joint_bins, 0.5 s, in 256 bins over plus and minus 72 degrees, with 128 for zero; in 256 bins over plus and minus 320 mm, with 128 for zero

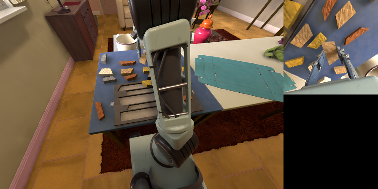R joints -27 23 -34 84 11 70 23, 564 3 894, 10 -6 -99, 51 86 0, 47. Torso joints 126. Base. Camera -8 122 1252, 58 -10 -81, -18 -98 0

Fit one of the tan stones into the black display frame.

110 86 120 173 99 120 182 64 128 128 128 128
